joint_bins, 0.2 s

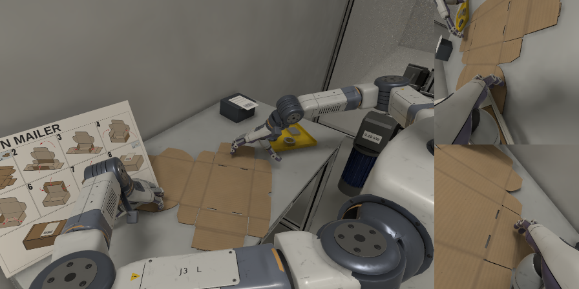R joints 81 53 -95 109 62 -56 39, 536 -182 35, -12 -6 -99, 89 43 -13, 96, tips 15 -36 106, 21 130 107, 4 128 110, -13 131 105, -30 124 84. L joints 78 55 -92 88 102 -52 -73, 588 266 23, 31 16 -94, 3 98 18, 96, tips 15 36 106, 29 -122 113, 4 -131 108, -13 -131 105, -31 -125 83. Torso joints 688. Base. Camera 41 519 675, 57 -58 -57, -68 -73 7

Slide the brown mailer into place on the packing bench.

128 128 128 128 128 128 128 255 128 128 128 128 128 128 128 129 127 128 128 128 128 128 128 128 128 128 128 128 128 128 255 128 128 128 127 125 126 128 128 128 128 128 128 128 128 128 128 128 128 128
